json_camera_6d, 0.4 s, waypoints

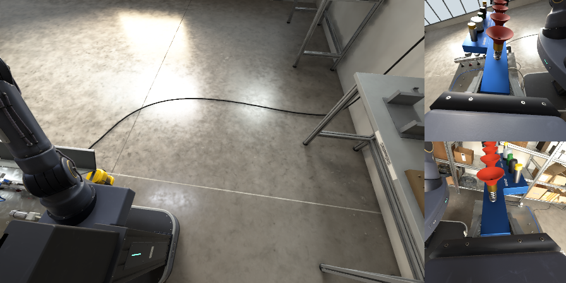R -889 108 600, -26 97 -1, -95 -25 -20, 50. L -942 480 384, -5 -52 85, 95 25 21, 50. Base. Camera 735, 0 -50 -87
{"right": {"position": [-0.889, 0.108, 0.600], "rotation": [0.196, 0.044, -0.980, -0.947, -0.252, -0.201], "gripper": 0.050}, "left": {"position": [-0.942, 0.480, 0.384], "rotation": [0.322, -0.814, -0.483, 0.946, 0.252, 0.205], "gripper": 0.050}, "base": [0.000, 0.000, 0.000]}

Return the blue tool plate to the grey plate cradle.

{"right": {"position": [-0.886, 0.108, 0.598], "rotation": [-0.058, 0.005, -0.998, -0.992, -0.109, 0.057], "gripper": 0.040}, "left": {"position": [-0.940, 0.481, 0.383], "rotation": [0.063, -0.859, -0.508, 0.994, 0.102, -0.049], "gripper": 0.040}, "base": [0.000, 0.000, 0.000]}
